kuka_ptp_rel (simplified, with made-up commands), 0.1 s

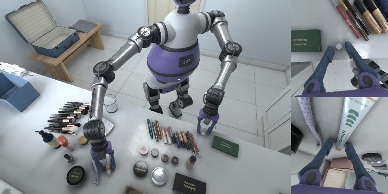R joints 65 65 -63 49 86 -59 -14, 591 -679 21, 47 -5 -88, 11 99 0, 37. L joints 83 -19 -93 36 -101 62 21, 622 -164 24, 33 -24 -91, -60 -80 0, 32. Torso joints 227. Camera 841 -570 771, -58 22 -78, 39 92 -3

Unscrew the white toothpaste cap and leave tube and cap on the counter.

R: PTP_REL {A1 0.74, A2 1.17, A3 0.33, A4 1.79, A5 -0.42, A6 -1.36, A7 0.90}
L: PTP_REL {A1 1.41, A2 1.06, A3 0.42, A4 2.33, A5 0.30, A6 1.22, A7 1.11}
